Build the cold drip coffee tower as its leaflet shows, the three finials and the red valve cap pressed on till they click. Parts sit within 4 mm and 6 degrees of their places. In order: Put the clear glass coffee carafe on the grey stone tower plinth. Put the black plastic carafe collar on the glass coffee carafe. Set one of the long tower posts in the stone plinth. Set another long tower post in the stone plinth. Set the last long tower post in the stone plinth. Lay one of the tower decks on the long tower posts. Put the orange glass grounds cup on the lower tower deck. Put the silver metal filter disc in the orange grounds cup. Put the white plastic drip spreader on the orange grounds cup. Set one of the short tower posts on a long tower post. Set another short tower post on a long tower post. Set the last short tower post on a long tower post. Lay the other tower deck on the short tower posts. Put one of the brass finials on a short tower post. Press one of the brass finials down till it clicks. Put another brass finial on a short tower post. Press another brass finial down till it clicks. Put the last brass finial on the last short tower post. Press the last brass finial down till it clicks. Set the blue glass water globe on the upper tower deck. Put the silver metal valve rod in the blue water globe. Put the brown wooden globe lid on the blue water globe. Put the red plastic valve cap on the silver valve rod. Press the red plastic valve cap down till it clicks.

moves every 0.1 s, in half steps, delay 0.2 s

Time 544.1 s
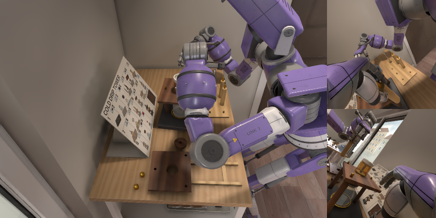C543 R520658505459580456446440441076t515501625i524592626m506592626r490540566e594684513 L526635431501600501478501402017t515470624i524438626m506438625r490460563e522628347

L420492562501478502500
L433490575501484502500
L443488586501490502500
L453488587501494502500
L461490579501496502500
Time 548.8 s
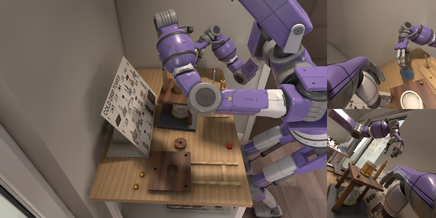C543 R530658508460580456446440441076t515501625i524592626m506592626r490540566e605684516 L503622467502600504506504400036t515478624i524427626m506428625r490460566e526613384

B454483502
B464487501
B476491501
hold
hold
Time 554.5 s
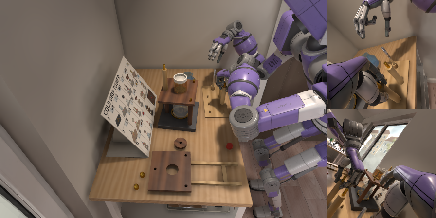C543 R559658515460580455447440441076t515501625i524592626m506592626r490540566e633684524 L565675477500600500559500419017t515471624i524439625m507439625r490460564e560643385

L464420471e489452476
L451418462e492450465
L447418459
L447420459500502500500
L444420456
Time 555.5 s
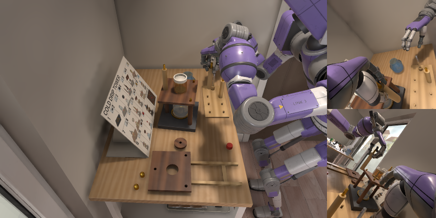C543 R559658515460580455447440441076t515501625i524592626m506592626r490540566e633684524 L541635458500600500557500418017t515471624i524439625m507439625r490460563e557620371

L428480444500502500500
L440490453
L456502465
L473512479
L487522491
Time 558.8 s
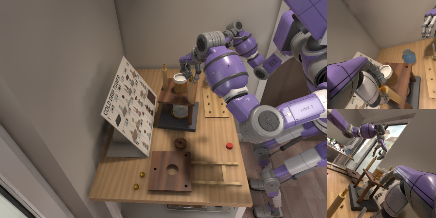C543 R559658515460580455447440441076t515501625i524592626m506592626r490540566e633684524 L520631441501600500556500417027t515475624i524434626m507434625r490460563e560619362

L539502543500506500500
L555532559500508500500
L561548568500508500500
L564548569500508500500e492518531
L564548569500510500500e493516533
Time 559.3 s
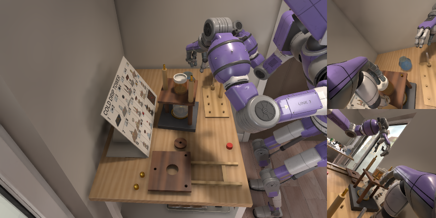C543 R559658515460580455447440441076t515501625i524592626m506592626r490540566e633684524 L528627451501600500552500415036t515478624i524428626m507428625r490460566e558616368

L566548570500510500500
L567550572500510500500
L564548571500508500500
L564548571502508499500
L564548569502510499500
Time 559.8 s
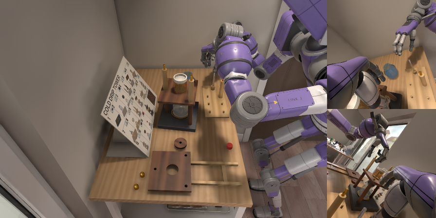C543 R559658515460580455447440441076t515501625i524592626m506592626r490540566e633684524 L546640470500600500544499410036t515478624i524428626m507428625r490460566e556622380

L563548565500510500500
L557544560500508500500
L542538546500506500500
L528534531
L515532516
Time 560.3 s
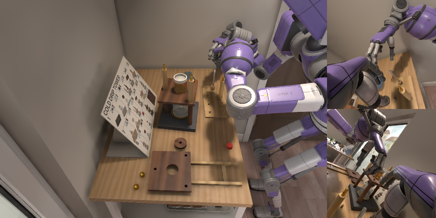C543 R559658515460580455447440441076t515501625i524592626m506592626r490540566e633684524 L563653488500600500537499407036t515478624i524428626m507428625r490460566e556628396

L506530507
L502518499502502499500
L499506498
hold
hold
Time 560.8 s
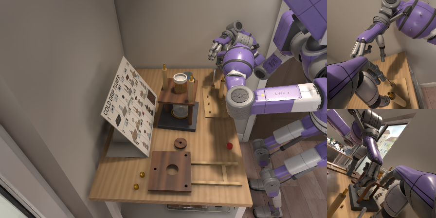C543 R559658515460580455447440441076t515501625i524592626m506592626r490540566e633684524 L567661493501600500535500406036t515478624i524428626m507428625r490460566e558633400

hold
hold
L498500501
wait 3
L499516498
L499534498
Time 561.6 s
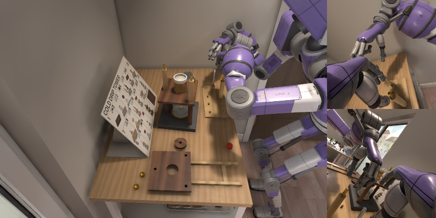C543 R559658515460580455447440441076t515501625i524592626m506592626r490540566e633684524 L567661493501600500535500406036t515478624i524428626m507428625r490460566e558633399

L500544500501500502500e504518493
L500548500
L500550500
L500550500
L498538501
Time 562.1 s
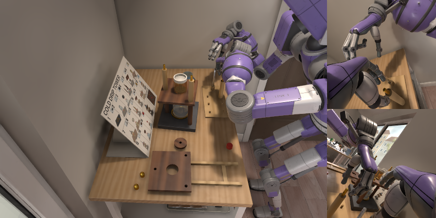C543 R559658515460580455447440441076t515501625i524592626m506592626r490540566e633684524 L567670493500600500535500406036t515478624i524428626m507428625r490460566e559637398

L499526498
L500514500
hold
L500500500498500501500
hold
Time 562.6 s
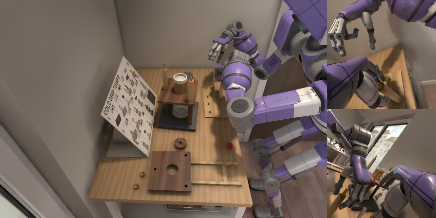C543 R559658515460580455447440441076t515501625i524592626m506592626r490540566e633684524 L567679493500600500535500406036t515478624i524428626m507428625r490460566e560643397

hold
Lt500497500i500503500m500502500
Lt500495500i500506500m500505500
Lt500495500
Lt500495500i500506500m500505500
Lt500496500i500506500m500505500
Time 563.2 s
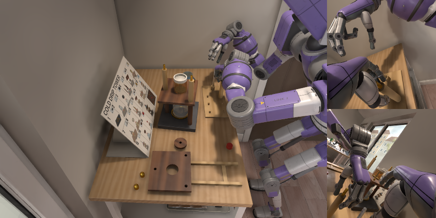C543 R559658515460580455447440441076t515501625i524592626m506592626r490540566e633684524 L567679493500600499535500406031t515476624i524431626m507430625r490460566e560642397

Lt500496500i500506500m500505500
Lt500496500i500506500m500505500
Lt500501500i499501500m500505500
Lm500505500
Lt501497499i499504499m499500500
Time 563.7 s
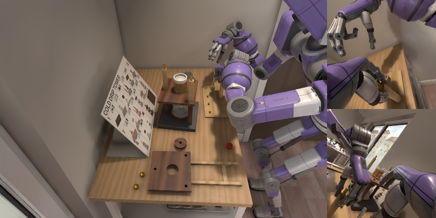C543 R559658515460580455447440441076t515501625i524592626m506592626r490540566e633684524 L567679493500600499535500406018t515471625i524439626m507438625r490460566e560642397

L500498500t501494499m500499499r500500499
L500482500r500500498
L499464498t500495499m500501499r500500497
L496448495m500501500
L490436488
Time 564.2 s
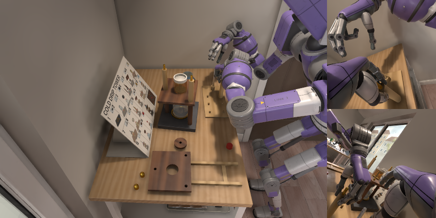C543 R559658515460580455447440441076t515501625i524592626m506592626r490540566e633684524 L567677493499600499535500406017t515471624i524440626m506439625r490460565e560642397

L478434475e486454479
L466432460e487456462
L455432453e490460459
L444430452
L437432462498502501500
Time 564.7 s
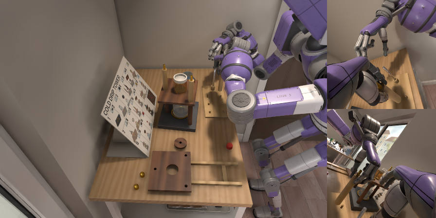C543 R559658515460580455447440441076t515501625i524592626m506592626r490540566e633684524 L562661487499600500535500406016t514471624i524440626m506439625r490460563e557632393

L430432474
L422430483500502500500
L419432488
L424438491500502500500
L431444493500502500500
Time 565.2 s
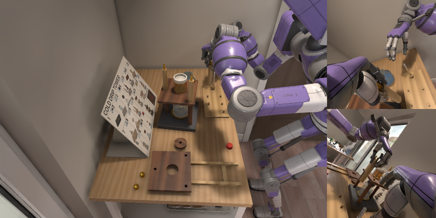C543 R559658515460580455447440441076t515501625i524592626m506592626r490540566e633684524 L544642478499600499534500406016t514471624i524440626m506439625r490460563e555621386

L448464494
L465486495t502496500i499504499
L480506497501500502500
L491518498
L498516501
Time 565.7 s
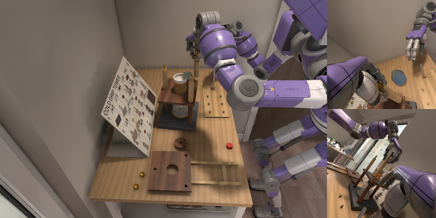C543 R559658515460580455447440441076t515501625i524592626m506592626r490540566e633684524 L528630476500600499532499405017t514471625i524440626m506439625r490460563e555614390

L500506500
hold
hold
L499508498
L501516496
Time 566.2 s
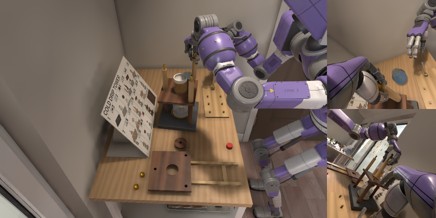C543 R559658515460580455447440441076t515501625i524592626m506592626r490540566e633684524 L527632476499600500532500405017t515471625i524440626m506439625r490460563e555616389

L499516498
L500514500
L501514502
L501514502
L499514502498502499500
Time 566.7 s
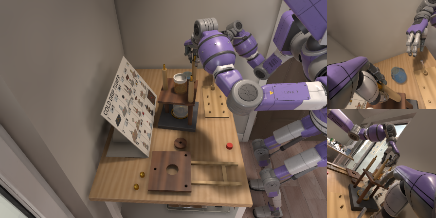C543 R559658515460580455447440441076t515501625i524592626m506592626r490540566e633684524 L527636475499600500532500405017t515471625i524440626m506439625r490460563e555618388

L499512502
L501508502498500499500
hold
L500502500t500496499
hold
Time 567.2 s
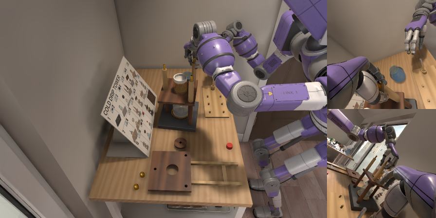C543 R559658515460580455447440441076t515501625i524592626m506592626r490540566e633684524 L527639476500600498532498405016t515471625i524440626m506439625r490460563e555619389

Lt500497499i500502499
L500500500t500499500i500501500
L500498500t500501500i500499500m500499500
Lt500501500i500498500m500498500
L500494500t500502500i500498500m500498500
L500482500t500503500i500497500m500497500e500484500
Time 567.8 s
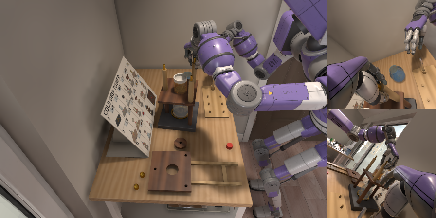C543 R559658515460580455447440441076t515501625i524592626m506592626r490540566e633684524 L527639476500600498532498405018t515472625i524440626m506438625r490460563e555619389

L500466500t500505500i500493500m500494500r500500501e501474502
L499444498t500508499i500488499m500489500r500500502e500462508
L501428496t500512499i500485499m500485500
L499438482500494500500t500515499i500483499m500483500r500500502
L494450464500488500500t500512500i500487500m500487500
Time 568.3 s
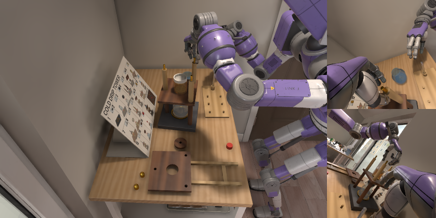C543 R559658515460580455447440441076t515501625i524592626m506592626r490540566e633684524 L527629475500600498532498405035t515479625i524429625m506429625r490460564e555613390

L485474435500478500500m500493500
L482490409500470500500
L481498397502464499500
L480500395500464500500e516506412
L480506395500464500500e520504417
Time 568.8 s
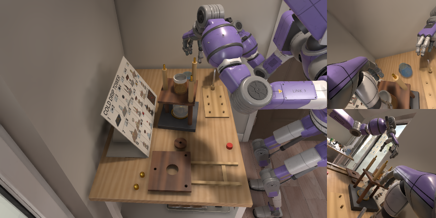C543 R559658515460580455447440441076t515501625i524592626m506592626r490540566e633684524 L524620459500600498549498413064t515493624i524414625m506414625r490460566e556609380

L482512401500466500500e523510422
L482522403500466500500
L482534409500468500500
L485544419500472500500
L485556421499474498500
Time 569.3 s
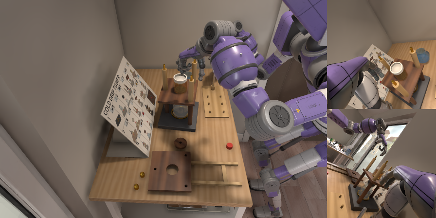C543 R559658515460580455447440441076t515501625i524592626m506592626r490540566e633684524 L519624431500600500576500434064t515493624i524414625m506414625r490460566e562612357

L485566425499474498500
L486574429498476501500
L487582433498476501500e542532450
L488582437500478500500e543528454
L488584437500478500500
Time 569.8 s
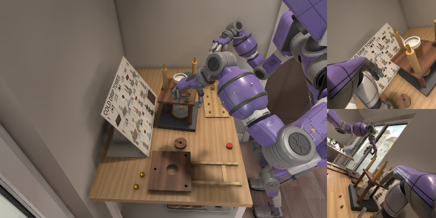C543 R559658515460580455447440441076t515501625i524592626m506592626r490540566e633684524 L514642410500600500589499455064t515493624i524414625m506414625r490460566e571622342

L487588435500478500500
L487584435501478502500
L489588432500476500500
L488584437500478500500
L488582439500480500500
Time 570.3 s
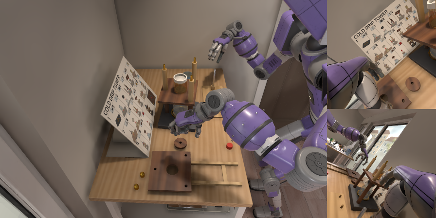C543 R559658515460580455447440441076t515501625i524592626m506592626r490540566e633684524 L511665392500600500597500476064t515493624i524414625m506414625r490460566e583630331

L491572448501482502500
L493564462501486502500e518512491
L496550480500492500500
L498534492
L500518500
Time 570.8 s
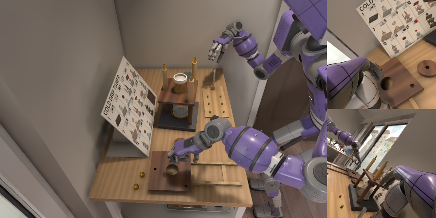C543 R559658515460580455447440441076t515501625i524592626m506592626r490540566e633684524 L509686379500600501600500492064t515493624i524414625m506414625r490460566e590636327

L500506500
hold
hold
L500514500498500501500
L500530500
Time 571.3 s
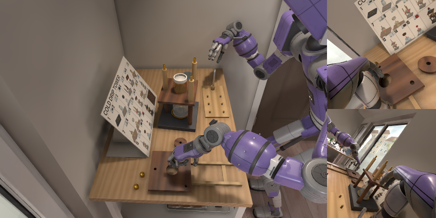C543 R559658515460580455447440441076t515501625i524592626m506592626r490540566e633684524 L508689378500600501600500492064t515493624i524414625m506414625r490460566e591637327

L502542499
L502544499
L502538501
L500524500
L500514500
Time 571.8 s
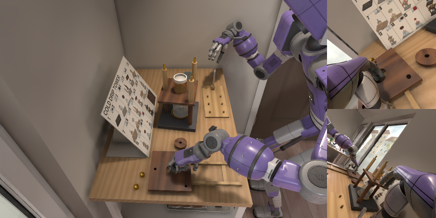C543 R559658515460580455447440441076t515501625i524592626m506592626r490540566e633684524 L509698378500600500600500492064t515493624i524414625m506414625r490460566e591640328

hold
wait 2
Lt500494500i500505500m500505500
hold
Lt500494500i500505500m500505500
Lt500496500i500505500m500505500
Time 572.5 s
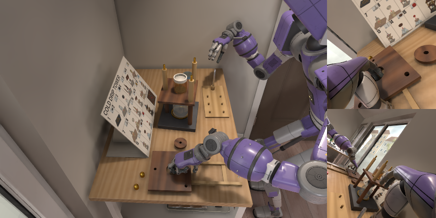C543 R559658515460580455447440441076t515501625i524592626m506592626r490540566e633684524 L509701378500600500600500492062t515492624i524415625m506415625r490460566e591642329

Lt500496500i500505500m500505500
Lt500496500i500505500m500505500
Lt500501500i500501500m500501500
Lt500492499i499503500m500503499r500500499
Lt501483497i499507499m499507498r500500497
Lt501478496i499510499m499510498
